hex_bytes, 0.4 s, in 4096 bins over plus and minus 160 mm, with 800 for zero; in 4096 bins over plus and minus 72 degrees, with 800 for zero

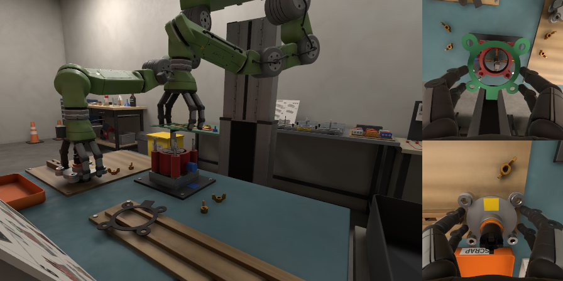R -373 222 592, 0 100 0, 83 0 -55, 96, tips 19 -56 146, 18 56 146, -18 56 147, -18 -56 147. L -90 79 625, -1 100 -1, -86 0 52, 88, tips 19 55 147, 18 -50 147, -18 -58 147, -18 58 147. Base. Camera 263, 1 20 98, 100 -3 0

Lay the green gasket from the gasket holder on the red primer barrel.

8008008008008008003B38008008008008008008008008008008008007AE8409818008008006B9800800800800800800800800800800800800800800800
